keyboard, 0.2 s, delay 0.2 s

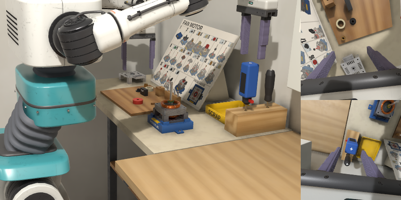R 320 316 1441, 0 100 0, -50 0 87, 66. L -40 488 1912, 0 100 -1, -96 0 -29, 102. Base. Camera 575, 1 31 95, 100 -2 0

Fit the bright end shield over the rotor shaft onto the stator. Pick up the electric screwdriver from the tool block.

L> a9 f7 w32 q6
